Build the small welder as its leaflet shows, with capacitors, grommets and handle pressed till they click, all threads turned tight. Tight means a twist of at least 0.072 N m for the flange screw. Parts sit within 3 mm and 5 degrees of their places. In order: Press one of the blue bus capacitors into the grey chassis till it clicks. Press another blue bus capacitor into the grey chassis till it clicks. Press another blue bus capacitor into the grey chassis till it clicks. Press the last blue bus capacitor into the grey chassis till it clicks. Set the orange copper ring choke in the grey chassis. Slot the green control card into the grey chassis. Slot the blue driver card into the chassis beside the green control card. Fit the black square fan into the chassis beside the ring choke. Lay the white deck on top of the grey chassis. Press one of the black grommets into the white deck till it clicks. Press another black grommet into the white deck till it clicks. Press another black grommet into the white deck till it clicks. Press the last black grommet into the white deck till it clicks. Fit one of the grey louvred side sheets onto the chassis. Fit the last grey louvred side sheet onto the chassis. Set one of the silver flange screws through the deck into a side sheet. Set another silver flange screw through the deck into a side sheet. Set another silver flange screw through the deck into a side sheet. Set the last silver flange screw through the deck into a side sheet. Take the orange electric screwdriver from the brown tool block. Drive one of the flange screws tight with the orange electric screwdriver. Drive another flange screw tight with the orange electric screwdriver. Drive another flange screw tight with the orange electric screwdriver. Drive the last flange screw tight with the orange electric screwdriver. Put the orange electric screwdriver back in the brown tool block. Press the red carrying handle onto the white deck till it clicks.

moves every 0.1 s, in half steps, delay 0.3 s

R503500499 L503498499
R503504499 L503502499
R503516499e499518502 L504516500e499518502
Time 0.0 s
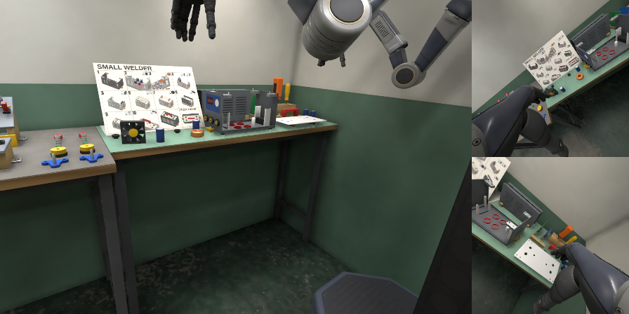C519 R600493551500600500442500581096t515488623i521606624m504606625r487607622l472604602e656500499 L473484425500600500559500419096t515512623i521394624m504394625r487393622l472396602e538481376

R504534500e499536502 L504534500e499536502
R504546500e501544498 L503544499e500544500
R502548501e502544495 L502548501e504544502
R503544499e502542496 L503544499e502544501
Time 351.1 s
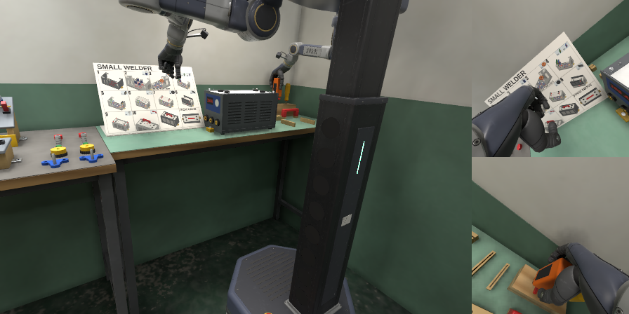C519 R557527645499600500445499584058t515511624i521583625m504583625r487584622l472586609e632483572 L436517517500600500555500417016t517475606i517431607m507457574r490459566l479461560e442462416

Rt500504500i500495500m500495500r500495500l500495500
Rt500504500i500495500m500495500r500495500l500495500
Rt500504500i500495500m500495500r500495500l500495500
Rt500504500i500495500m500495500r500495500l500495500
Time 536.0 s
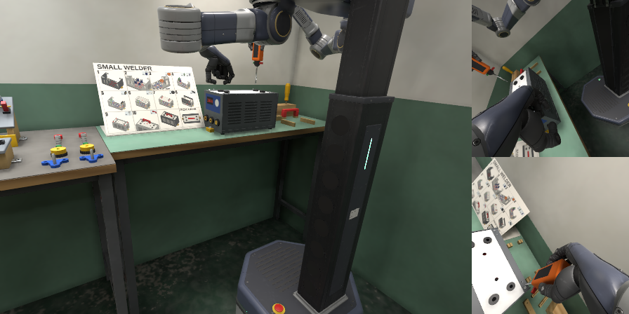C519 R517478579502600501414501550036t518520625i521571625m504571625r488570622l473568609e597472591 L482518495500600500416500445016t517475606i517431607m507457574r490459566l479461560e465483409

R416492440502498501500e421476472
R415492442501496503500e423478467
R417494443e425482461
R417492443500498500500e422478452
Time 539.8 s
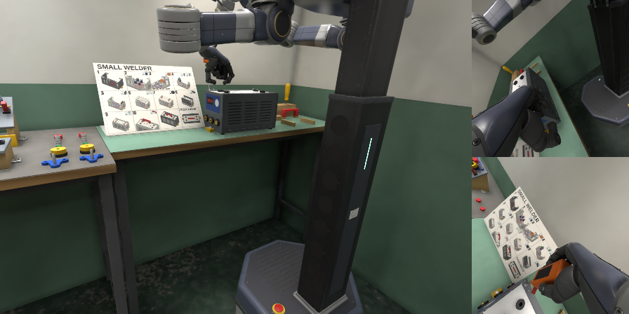C519 R466485546502600501411501547036t515520624i522571625m504571625r488571622l473568609e553464568 L482518495500600500417500445016t517475606i517431607m507457574r490459566l479461560e465483409

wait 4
R503502499
R503502499500502500500
hold
hold
hold
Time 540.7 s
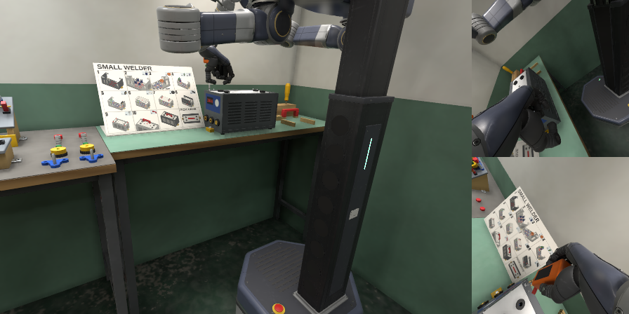C519 R466485546502600501412501547036t515520624i522571625m504571625r488571622l473568609e553464568 L482518495500600500417500445016t517475606i517431607m507457574r490459566l479461560e465483409

hold
hold
R503496499
Rt503534489
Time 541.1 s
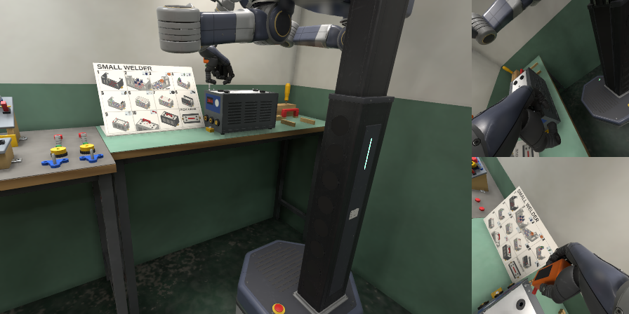C519 R466485546502600501412501547036t515520624i522571625m504571625r488571622l473568609e553464568 L482518495500600500417500445016t517475606i517431607m507457574r490459566l479461560e465483409

hold
Rt505534489i499483495
hold
R504498500
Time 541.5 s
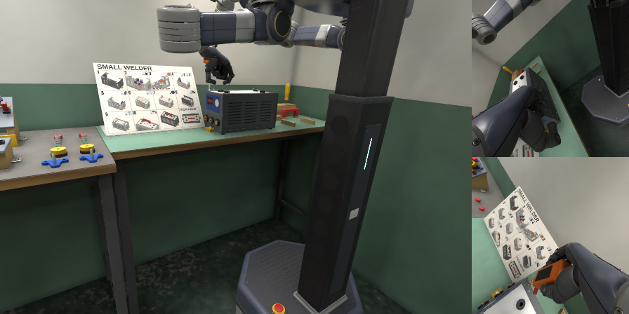C519 R466485546502600501412502547036t513520624i522570625m504571625r488572622l473568609e553464568 L482518495500600500417500445016t517475606i517431607m507457574r490459566l479461560e465483409

R504498500500506500500
R504498501500510500500
R504500501502508501500
R506502502t507535489m500489496
hold
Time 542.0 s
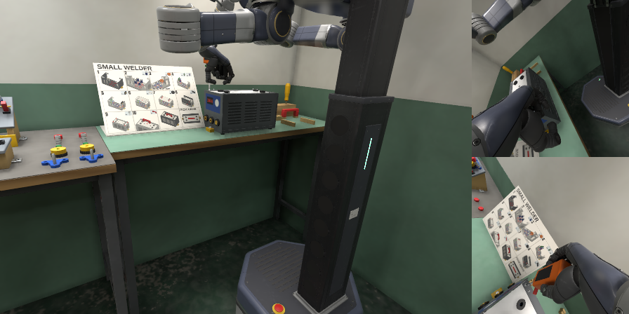C519 R466485546502600500413502550036t512520624i522570625m504571625r488573622l473568609e552464567 L482518495500600500417500445016t517475606i517431607m507457574r490459566l479461560e465483409

R504502501
R504496500500500500500
Rt508535489r500493498
R503498499
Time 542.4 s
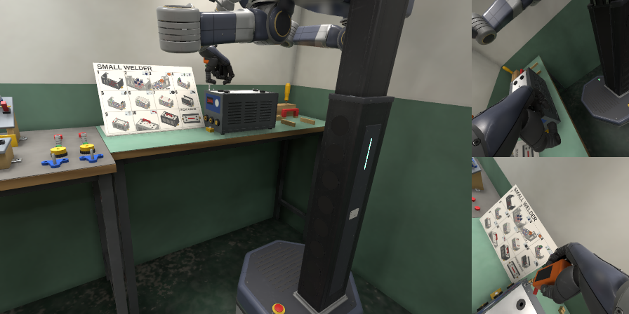C519 R466485546502600501414501550036t512520624i522570625m504572625r488573622l473568609e552464567 L482518495500600500417500445016t517475606i517431607m507457574r490459566l479461560e465483409

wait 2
Rt509535489r500494498
R503494499500500500500
R504492500500496500500
R504490500501496503500
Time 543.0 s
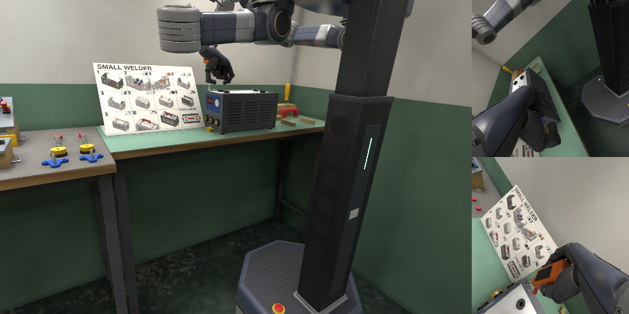C519 R466485546502600501413501550036t513520624i522570625m504571625r488572622l473568609e552464567 L482518495500600500417500445016t517475606i517431607m507457574r490459566l479461560e465483409

R504486500501496503500
R503480497502500501500
R503472497502506501500
R503464497501508503500t503536488m500490497r500496499
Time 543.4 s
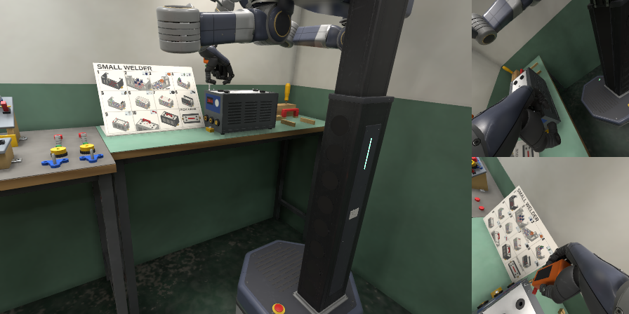C519 R466485546502600501411501546036t515520625i522570625m504571625r488572621l473568609e553465568 L482518495500600500417500445016t517475606i517431607m507457574r490459566l479461560e465483409

R504454500501506503500
R515440506501506503500
R531458519501508498500
R550480548501512498500
